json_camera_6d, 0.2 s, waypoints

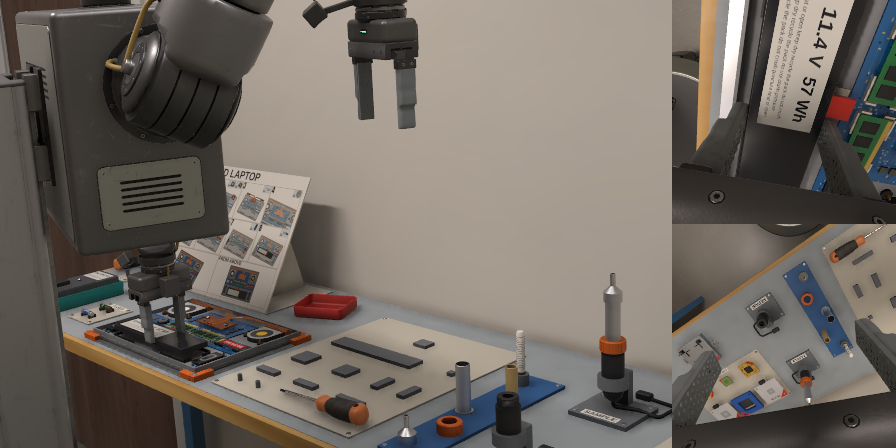R 64 -141 1313, 6 97 23, -39 -19 90, 110. L -322 202 1928, 7 97 23, 74 -20 64, 57. Base. Camera 1457, -6 -97 -23
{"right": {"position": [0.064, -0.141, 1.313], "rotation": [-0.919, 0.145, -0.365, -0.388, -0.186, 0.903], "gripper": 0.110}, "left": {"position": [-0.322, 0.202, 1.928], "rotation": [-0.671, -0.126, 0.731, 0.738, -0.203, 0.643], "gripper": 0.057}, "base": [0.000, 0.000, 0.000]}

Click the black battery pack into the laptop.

{"right": {"position": [0.064, -0.141, 1.313], "rotation": [-0.919, 0.145, -0.365, -0.388, -0.187, 0.903], "gripper": 0.110}, "left": {"position": [-0.321, 0.205, 1.928], "rotation": [-0.671, -0.128, 0.730, 0.738, -0.203, 0.643], "gripper": 0.048}, "base": [0.000, 0.000, 0.000]}
